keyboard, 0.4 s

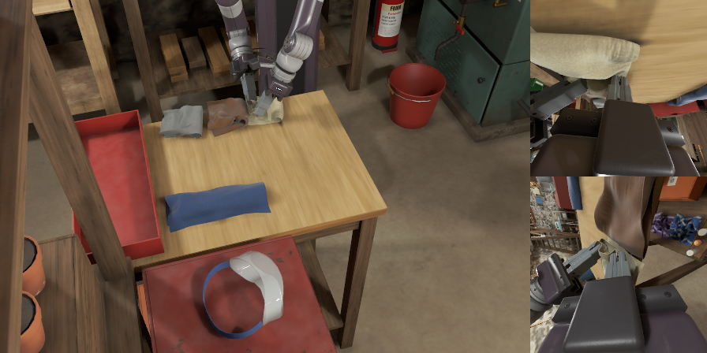R -71 1050 1284, 17 50 -85, -39 82 41, 3. L -44 1040 1213, -49 85 -18, 6 -17 -98, 3. Base. Camera 1874, -2 74 68, 100 3 0

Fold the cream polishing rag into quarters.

R> x3 L> a3 f1 w1 z14
